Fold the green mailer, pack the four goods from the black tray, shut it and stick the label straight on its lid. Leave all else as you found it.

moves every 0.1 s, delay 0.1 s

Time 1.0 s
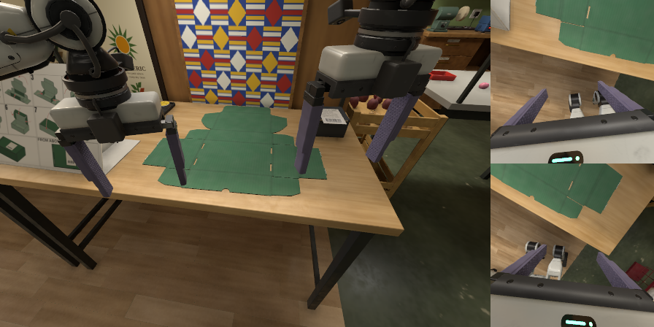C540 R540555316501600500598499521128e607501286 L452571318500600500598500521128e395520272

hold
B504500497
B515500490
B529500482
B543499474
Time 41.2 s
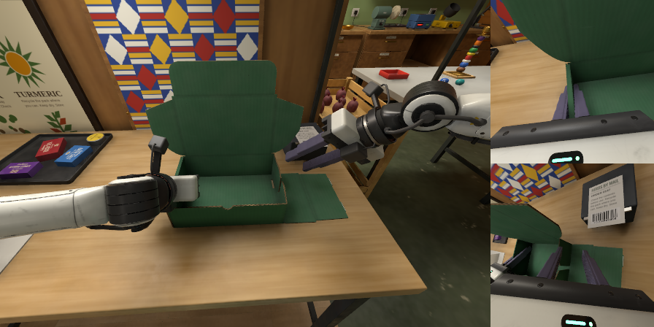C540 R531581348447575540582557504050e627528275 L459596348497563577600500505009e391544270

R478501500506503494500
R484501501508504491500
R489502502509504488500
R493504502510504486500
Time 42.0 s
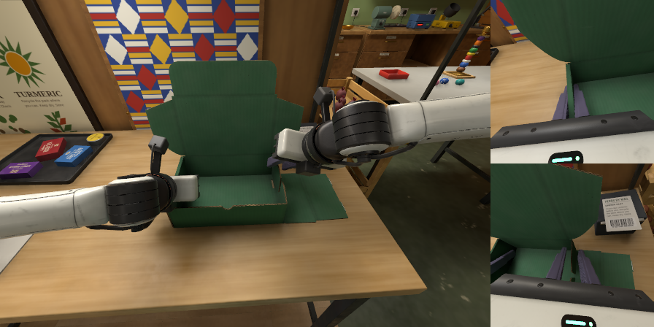C540 R520583350477574564596526505030e610517293 L459596348497563577600500505009e391544270

R498514502508501487500e466494521
R498517502507501488500e467498520
R498520501506501490500e470503518
R498522501504500492470
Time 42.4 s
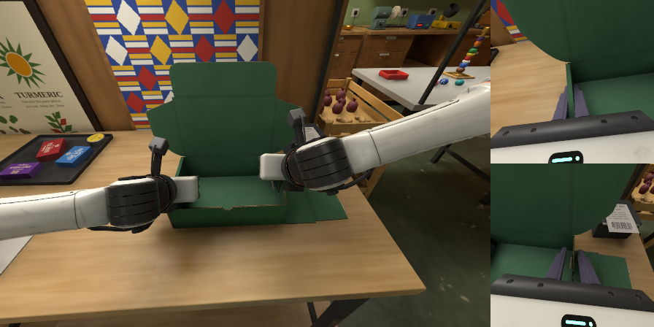C540 R519590350492568572600506505033e596515302 L459597348497563577600500505009e391545270

R501514501502500495500
R504505501
R505501500
R505500500
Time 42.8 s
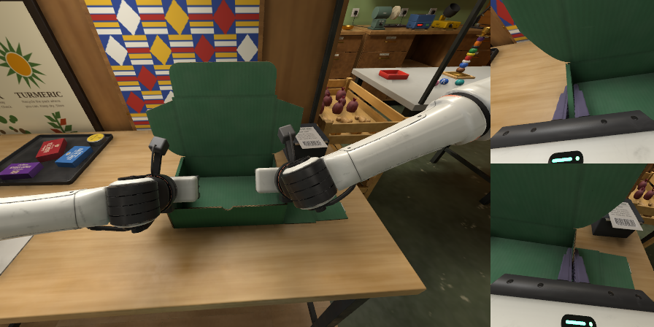C540 R520595351496567574600500505003e590517306 L459597348497563577600500505009e391544270

hold
hold
hold
R503501501500501500510
R503505502502501500506
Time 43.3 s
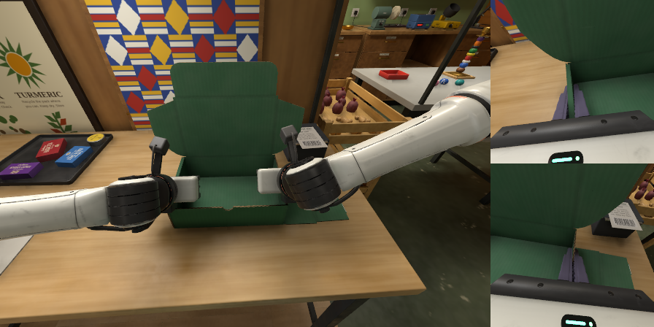C540 R520595350495566575600500506002e591517306 L459597348497563577600499504009e391544270

R503509502504502500500
R501513500505501500500
R500511500506500500500
R501515499505500500500
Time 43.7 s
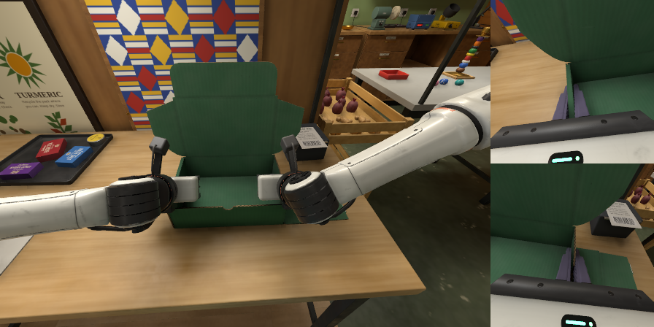C540 R521597351496561579600500505007e590520307 L459597348497563577600500504009e391545271

R502520498504500500500
hold
R503520497503501498500
hold
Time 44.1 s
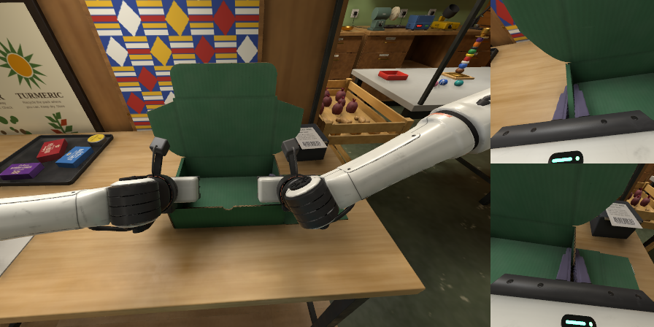C540 R520597352495559580600501505006e590522308 L459597348497563577600500505009e391545271

R503519497
R503512498500501498500
R503506497497501498500
R503504498
hold
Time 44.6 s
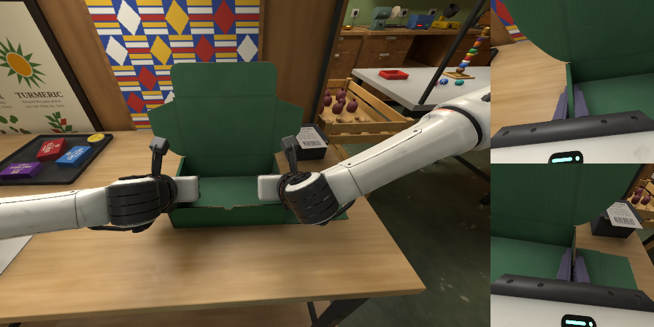C540 R521597351496562578600500505006e590520307 L459597348497563577600500504009e391545271

hold
R501504500500500500519
hold
hold
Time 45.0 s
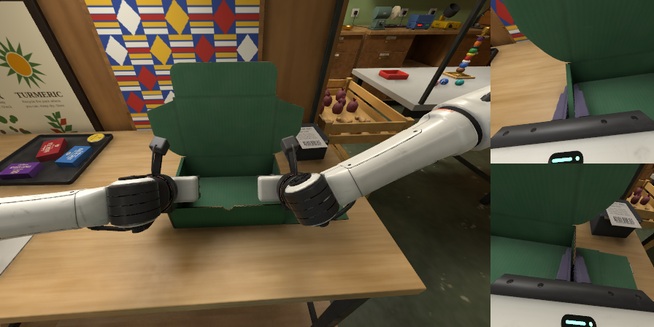C540 R521597351496561579600500505007e590520307 L459597348497563577600500504009e391544271

hold
R501502500
R500489498
R499474495499500500500
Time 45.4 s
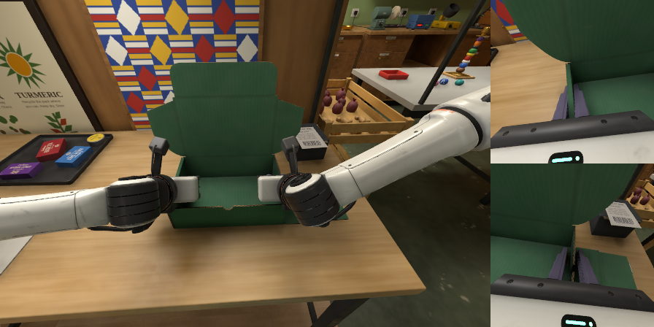C540 R521597351496561579600500505026e590520307 L459597348497563577600500504009e391545270

R499465494498500500500e506475489
R501464494497501500500
R505468494493501499500
R512475494488501499500 L498503502
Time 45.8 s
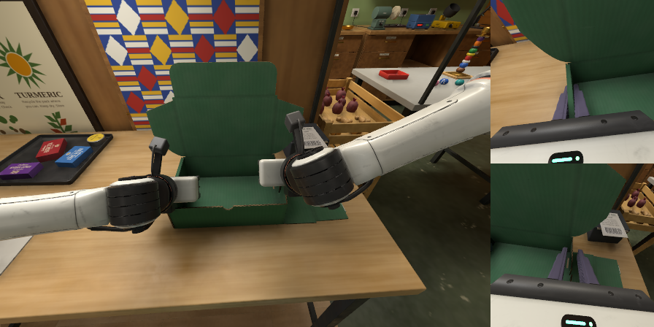C540 R521583348496563577600500505026e593511303 L459597348496563577600500505009e391545270

R521485496483500499500
R530494498479500499497
R537502501476500499500
R541509503474500499500
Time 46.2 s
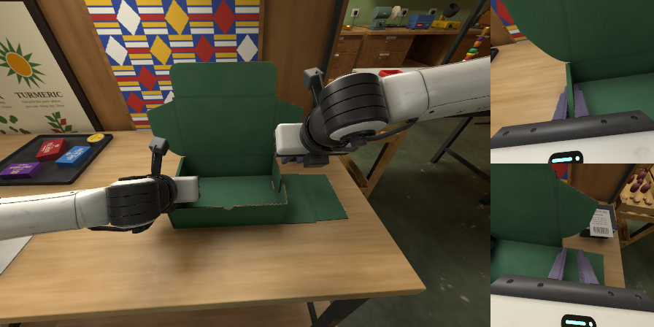C540 R530576346498580560600500504026e605508294 L459597348497563577600500505009e391545270

R543515504475500499500
R544518504476500499477
R542521504478500498500
R538524505481500498500
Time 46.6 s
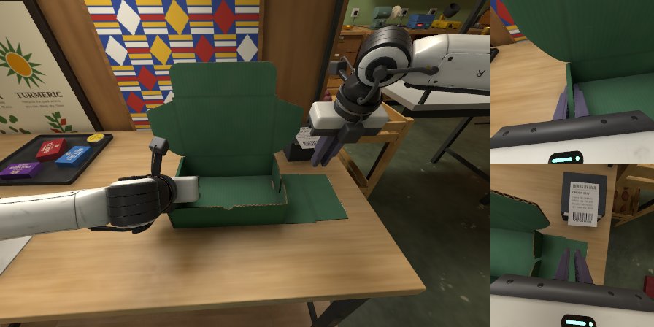C540 R549581348498597525600501504001e613514289 L459597348497563577600500505009e391545270

R531525505486500499500e498506504
R523522503491500499500e498506504
R514514503495500499500e499506503
R507509502497500499500e499503502
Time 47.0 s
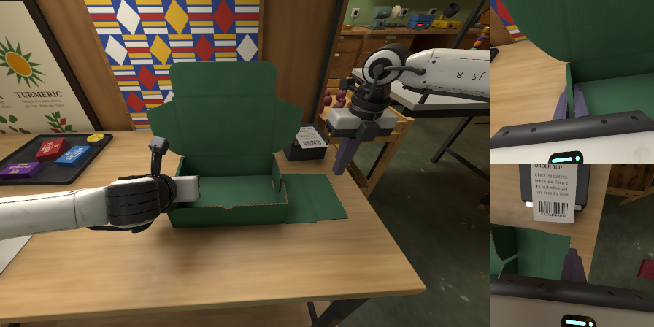C540 R563591349499600503600501504000e613518291 L459597348497563577600500505009e391544270

R503504501
hold
hold
hold
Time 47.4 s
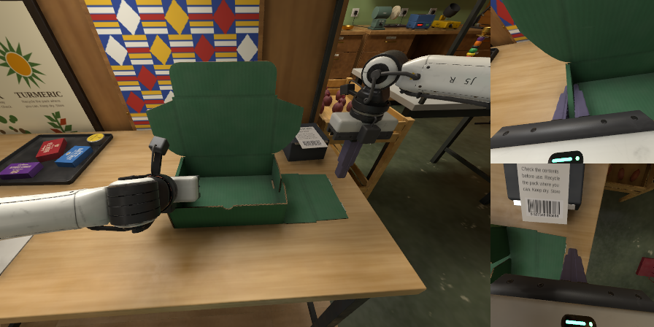C540 R565593350500600500600500504000e612519292 L459597348497563577600500505009e391544270

R499508501
R499515501
R499517502
R499515502
